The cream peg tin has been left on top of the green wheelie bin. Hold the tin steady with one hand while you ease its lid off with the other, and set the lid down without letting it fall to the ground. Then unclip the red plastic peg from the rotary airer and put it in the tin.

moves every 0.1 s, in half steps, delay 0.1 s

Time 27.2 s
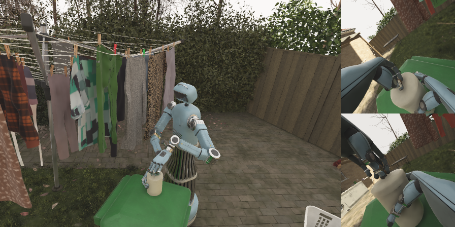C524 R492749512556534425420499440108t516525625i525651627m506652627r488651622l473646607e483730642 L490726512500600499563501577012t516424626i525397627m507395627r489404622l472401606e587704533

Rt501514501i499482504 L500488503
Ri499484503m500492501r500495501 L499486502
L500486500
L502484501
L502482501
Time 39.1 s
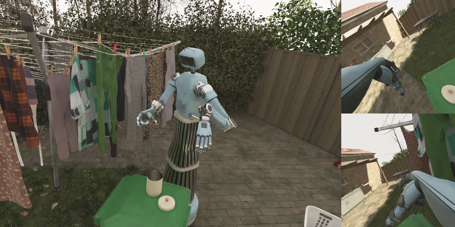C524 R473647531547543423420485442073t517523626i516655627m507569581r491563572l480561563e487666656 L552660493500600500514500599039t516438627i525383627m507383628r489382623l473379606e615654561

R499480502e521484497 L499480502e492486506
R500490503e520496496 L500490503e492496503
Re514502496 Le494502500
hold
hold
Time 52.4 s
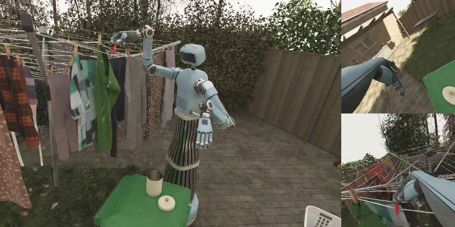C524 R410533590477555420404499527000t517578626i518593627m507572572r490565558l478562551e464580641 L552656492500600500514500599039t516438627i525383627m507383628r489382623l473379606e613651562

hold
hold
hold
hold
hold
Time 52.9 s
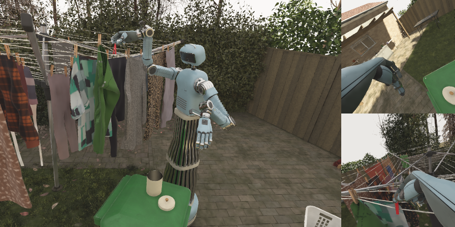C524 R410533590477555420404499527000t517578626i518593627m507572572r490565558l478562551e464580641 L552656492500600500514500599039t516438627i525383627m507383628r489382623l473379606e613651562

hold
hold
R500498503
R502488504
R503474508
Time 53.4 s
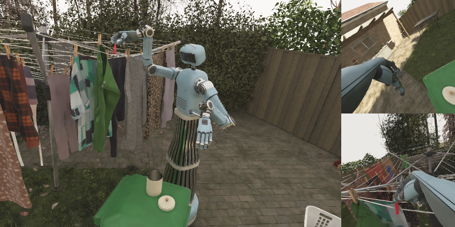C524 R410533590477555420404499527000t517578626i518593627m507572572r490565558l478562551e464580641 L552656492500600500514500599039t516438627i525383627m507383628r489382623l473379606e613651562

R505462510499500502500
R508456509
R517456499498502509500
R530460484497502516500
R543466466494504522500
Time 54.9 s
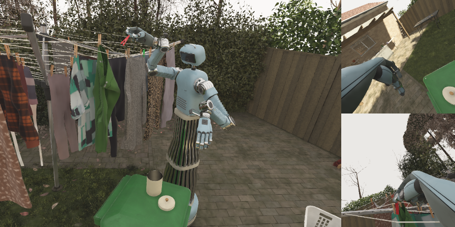C524 R441519555460524412419446522000t517578626i518593627m507572572r490565558l478562551e467580638 L552656492500600500514500599039t516438627i525383627m507383628r489382623l473379606e613651562

R535552427506476524500e493532499
R536558431509474523500e492542501
R534564434513474522500e493540499
R533564438514474520500e493532502
R531568443514474517500e492526506
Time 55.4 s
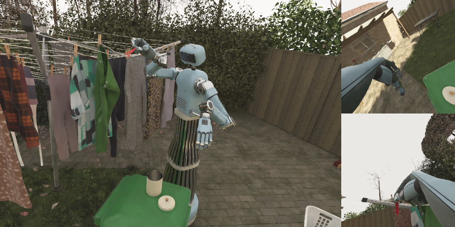C524 R452534534475523406431427501000t517578626i518593627m507572572r490565558l478562551e465588638 L552656492500600500514500599039t516438627i525383627m507383628r489382623l473379606e613651562

R529572446518474516500e493526505
R529574448519474514500e493524508
R529578454521474513500
R528578458524476513500
R527580463526478512500
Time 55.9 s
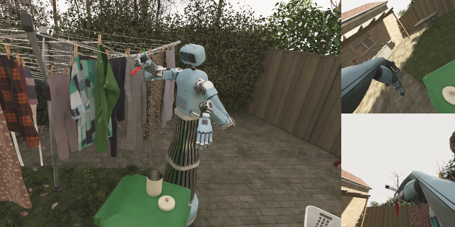C524 R462555519493536407446420473000t517578626i518593627m507572572r490565558l478562551e463595639 L552656492500600500514500599039t516438627i525383627m507383628r489382623l473379606e613651562

R529582467526478510500e495496506
R528584471527478508500e496486505 Le503496503
R527584475530480508500
R527584481530482508500
R529582485532484506500
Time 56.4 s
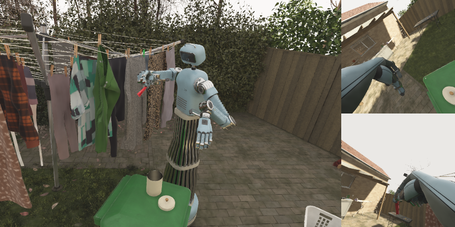C524 R471580509507559419462427443000t517578626i518593627m507572572r490565558l478562551e463595640 L552656492500600500514500599039t516438627i525383627m507383628r489382623l473379606e613651562

R533582489533484505500
R535584491533484505500
R536584495533486505500
R537582500534490503500
R536578505534492503500
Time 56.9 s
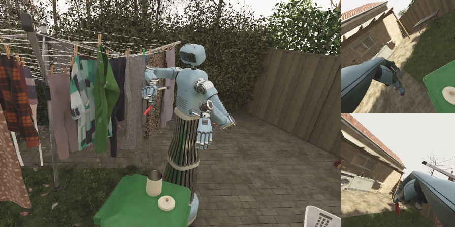C524 R481605507514580442476446419000t517578626i518593627m507572572r490565558l478562551e466586637 L552656492500600500514500599039t516438627i525383627m507383628r489382623l473379606e613651562

R536574507531494504500e545438476
R532570509528496501500e549446474
R523564510527498500500e546460474
R515554507521500500500e542472476
R508548507517502499500
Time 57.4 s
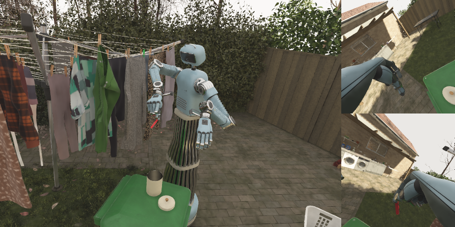C524 R490626509516593468482471406000t517578626i518593627m507572572r490565558l478562551e477574631 L552656492500600500514500599039t516438627i525383627m507383628r489382623l473379606e613651562

R506540505513502498500
R506530505510500498500
R503518503
hold
hold
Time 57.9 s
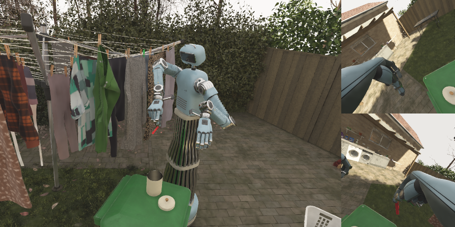C524 R491636510517596478481481404000t517578626i518593627m507572572r490565558l478562551e484571626 L552656492500600500514500599039t516438627i525383627m507383628r489382623l473379606e613651562

hold
hold
hold
R500504503 L500504503e496510502
R500512503e493518502 L500512503e490522502
R499520502e489530504 L499520502e490530502
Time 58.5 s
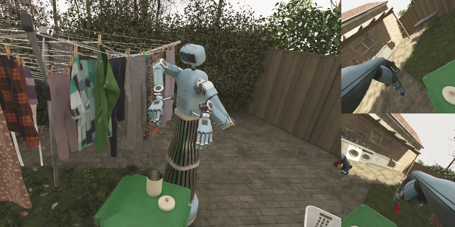C524 R491637511517596478481481404000t517578626i518593627m507572572r490565558l478562551e484571626 L552657493500600500514500599039t516438627i525383627m507383628r489382623l473379606e613652562

R499528502e486542504 L498526499e492536501
R499536502e485552505 L500534500e492544501
R502544501e482560505 L500544503e492550503
R502548501e480568504 L500550503e493552508
R499546502e483566504 L499546502e495550506
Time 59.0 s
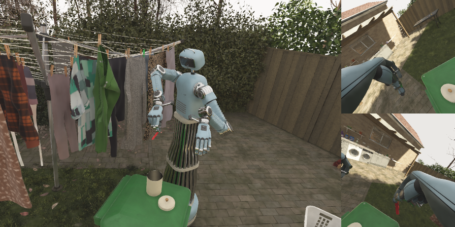C524 R491647511517596478481481404000t517578626i518593627m507572572r490565558l478562551e480584627 L552667492500600500514500599039t516438627i525383627m507383628r489382623l473379606e611663563

R499542502e486560504 L500542500e495548503
R499540502e489556504 L500540500e496546502
R502542501e490556502 L500540503e496544502
R500540500e490556502 L500540503e496544502
R499538502e492554503 L499538502e496544499
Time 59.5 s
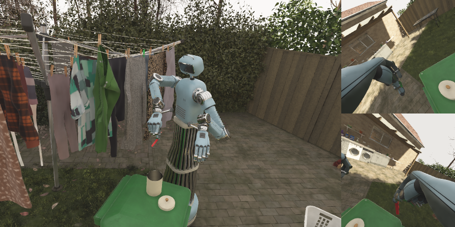C524 R491659511517596478481481404000t517578626i518593627m507572572r490565558l478562551e477601628 L552679492500600500514500599039t516438627i525383627m507383628r489382623l473379606e609676564

R499538502e492554503 L500540500e496544499
R500542503e490558502 L500542500e496546502
R499540502e490556502 L502540501e496544502
R499540502e493556502 L500540503e496544502
R500540500e493556502 L499540502e496544499
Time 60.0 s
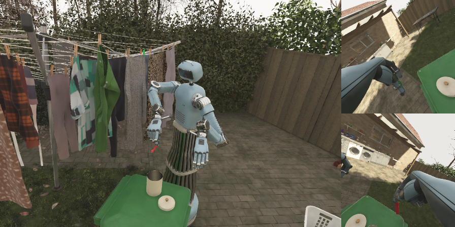C524 R491671511517596478481481404000t517578626i518593627m507572571r490565558l478562551e474616629 L552690492500600500514500599039t516438627i525383627m507383628r489382623l473379606e608689564

R502542501e493558502 L499542502e496544499
R502542501e492558501 L502542501e496546502
R499542502e492560501 L502542501e495546503
R499538502e493554502 L499538502e494542500
R499538502e493554502 L499538502e496540499
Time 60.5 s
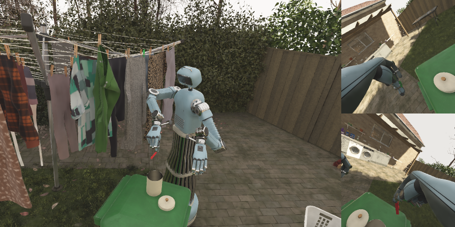C524 R491683511517596478481481404000t517578626i518593627m507572571r490565558l478562551e472632630 L552702492500600500514500599039t516438627i525383627m507383628r489382623l473379606e607701565

R500540503e493556502 L500538500e496542499
R502540501e494556500 L500538500e496544499
R500540500e494558500 L500538503e494544500
R500540500e493560499 L500540503e494544500
R502542501e492564501 L500542500e496546502
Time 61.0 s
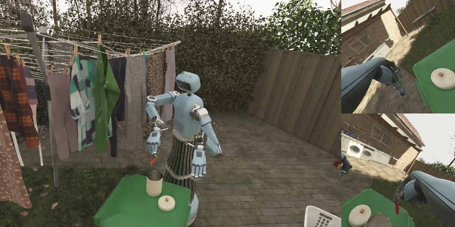C524 R491694511517596478481481404000t517578626i518593627m507572571r490565558l478562551e470648630 L552713492500600500514500599039t516438627i525383627m507383628r489382623l473379606e606713565

R500542503e492566501 L500542500e494546500
R499538502e493564499 L499540502e493546499
R500534500t502513495m500499497e493562499 L500534503e493544496
R502526501e496556499 L502526501e492538493
R502516501e497546500 L500516500e493526496
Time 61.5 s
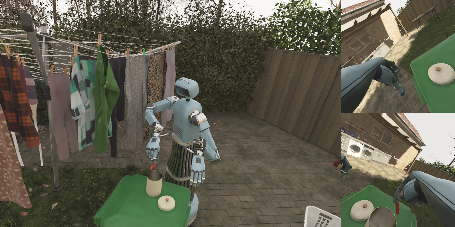C524 R491704511517596478481481404000t517578626i518593627m507572571r490565558l478562551e468665630 L552724492500600500514500599039t516438627i525383627m507383628r489382623l473379606e604726565

R500508503e500534500 L499508502e493512499
Re500518500 L500502503e496504502
hold
hold
hold
R498520499
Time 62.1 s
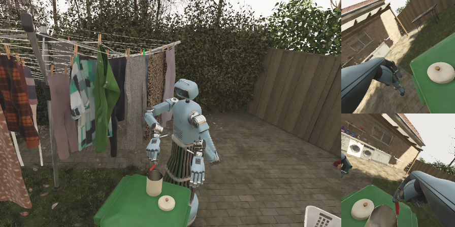C524 R491706511517596478481481404000t517578626i518593627m507572570r490565558l478562551e467673630 L552725492500600500514500599039t516438627i525383627m507383628r489382623l473379606e603730564

R498542499
R498560499
R498570499
R498576499
R500576500
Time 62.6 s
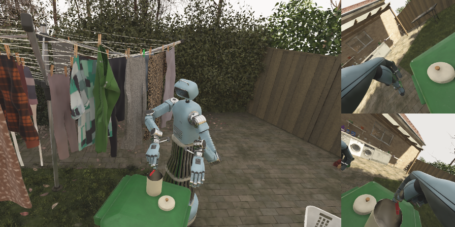C524 R491718510517596478481481404000t517578626i518593627m507572570r490565558l478562551e469680630 L552726492500600500514500599039t516438627i525383627m507383628r489382623l473379606e603730564

R500572503e511538502
R502564501e513524498
R499548502e508508494
R500532500e505500497
R500514500e503498497
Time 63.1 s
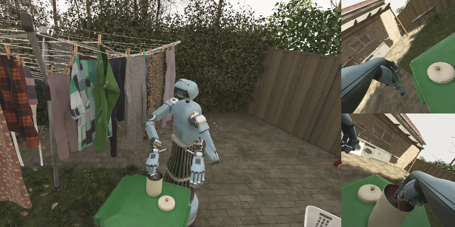C524 R491736510517596478481481404000t517578626i518593627m507572570r490565558l478562551e472689629 L552726492500600500514500599039t516438627i525383627m507383628r489382623l473379606e603730564

Re501498498
R500500503
hold
R499500502t501510496i502488495
Rt500503499i500496499m500499499
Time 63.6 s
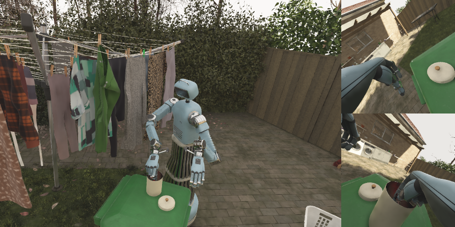C524 R491739510517596478481481404000t517578626i518593627m507572570r490565558l478562551e472689629 L552726492500600500514500599039t516438627i525383627m507383628r489382623l473379606e603730564

Rt500499500i500501500m500500499
Rt500496500i500503500m500500499
Rt500494500i500501499m500501500
Rt500494499i499511499m500498505r500499506l501498504
Rt500493498i499513499m500499504r500499505l501499504
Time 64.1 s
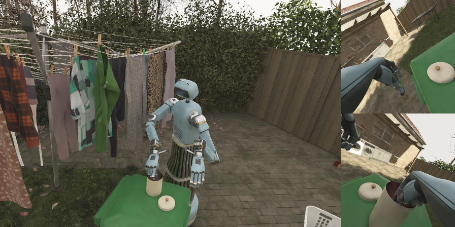C524 R491739510517596478481481404000t517571627i518599627m507572570r490564558l478562551e472689629 L552726492500600500514500599039t516438627i525383627m507383628r489382623l473379606e603730564

Rt499492500i499508500m500498507r500499509l501499507
Rt499497500m500499506
Rt499500499i499500501m500499506r500501504l501500502
R500496500t501506497i500499501r500500503l501500502
R500482500t500508499m500498501r500500503l501500502
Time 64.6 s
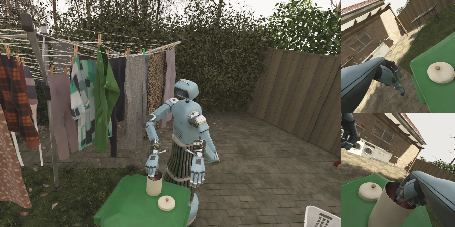C524 R491738510517596478481481404011t517563627i516610627m507571580r491563568l479561559e472689629 L552726492500600500514500599039t516438627i525383627m507383628r489382623l473379606e603730564

R500464500t499503501i500499500m500499501l501500502
R500446503t499501501r500500502l501500502
R500430503
R499414502t499501500e486440498
R500404500t499495500i500506500e489430498
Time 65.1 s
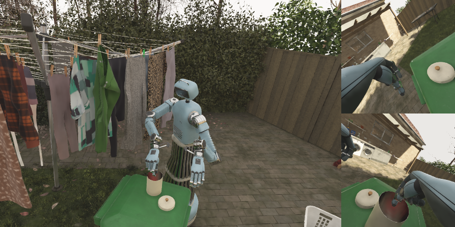C524 R491725510517596478480481404003t517569628i516609628m506569581r491563572l479560562e470682629 L552726492500600500514500599039t516438627i525383627m507383628r489382623l473379606e603730564

R500408500t499482500i500517500e493438499
R502418501e496448502
R500436503t499489500e498458499
R500452503
R500474500
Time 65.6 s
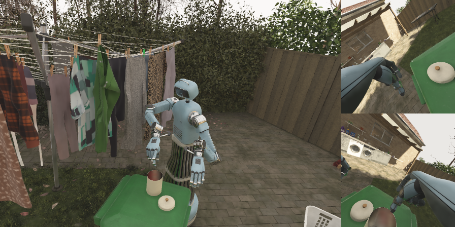C524 R491703510517596478480481404028t517553628i516626628m506569582r491563572l479560562e468666629 L552726493500600500514500599039t516438627i525383627m507383628r489382623l473379606e603730565

hold
hold
hold
hold
hold
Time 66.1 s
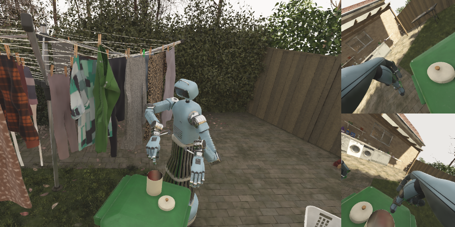C524 R491701510517596478481481404029t517552628i516626628m506569582r491563572l479560562e468664629 L552726492500600500514500599039t516438627i525383627m507383628r489382623l473379606e603730564

hold
hold
hold
hold
hold
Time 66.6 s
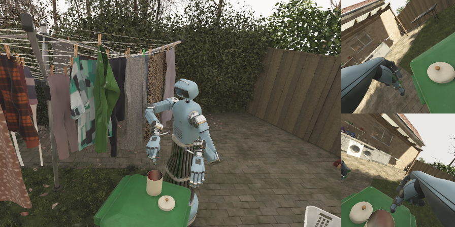C524 R491701510517596478481481404029t517552628i516626628m506569582r491563572l479560562e468664629 L552726492500600500514500599039t516438627i525383627m507383628r489382623l473379606e603730564

done
